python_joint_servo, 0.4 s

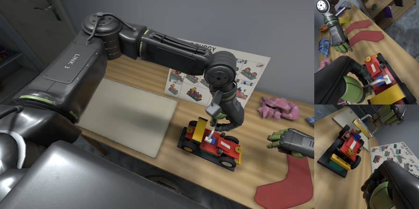R joints 18 75 -34 100 125 -50 -88, 411 -311 108, 23 20 -95, 19 95 25, 0, tips 21 44 80, 17 48 124, 6 43 75, -10 40 66, -22 39 60. L joints 94 14 -96 103 94 -57 -4, 362 -83 200, 1 18 -98, 4 98 18, 3, tips 14 -37 124, 24 -53 125, 6 -56 125, -10 -43 56, -22 -42 51. Torso joints 447. Base. Head 22 55. Camera 90 25 626, 53 22 -82, 38 -93 0
right.servo_j([0.308, 1.315, -0.600, 1.743, 2.173, -0.880, -1.532])
right.gripper.move(0.000)
right.move_thumb(0.021, 0.044, 0.080)
right.move_index(0.017, 0.048, 0.124)
right.move_middle(0.006, 0.043, 0.075)
right.move_ring(-0.010, 0.040, 0.066)
right.move_little(-0.022, 0.039, 0.060)
left.servo_j([1.635, 0.243, -1.684, 1.798, 1.645, -0.998, -0.078])
left.gripper.move(0.003)
left.move_thumb(0.014, -0.037, 0.124)
left.move_index(0.024, -0.053, 0.125)
left.move_middle(0.006, -0.056, 0.125)
left.move_ring(-0.010, -0.043, 0.056)
left.move_little(-0.022, -0.042, 0.051)
torso.move(0.447)
base.move(0.000, 0.000, 0.000)
head.move(0.388, 0.955)

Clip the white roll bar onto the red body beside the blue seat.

right.servo_j([0.307, 1.315, -0.600, 1.743, 2.174, -0.880, -1.533])
right.move_index(0.017, 0.048, 0.125)
right.move_middle(0.006, 0.044, 0.075)
left.servo_j([1.632, 0.225, -1.731, 1.817, 1.560, -0.975, 0.022])
left.gripper.move(0.000)
left.move_thumb(0.016, -0.046, 0.121)
left.move_index(0.023, -0.048, 0.123)
left.move_middle(0.006, -0.052, 0.124)
left.move_ring(-0.011, -0.042, 0.056)
